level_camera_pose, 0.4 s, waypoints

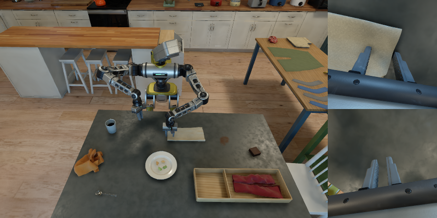R -191 1069 1057, 10 98 -19, -55 -10 -83, 17. L 37 1197 988, 0 100 -1, -100 0 4, 45. Base. Camera 1210, -1 68 73, 100 1 0
R452767514510598481445490417017 L509799497500600499400500504045 B500500500

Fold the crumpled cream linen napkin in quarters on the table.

L509800497500600500400500503042
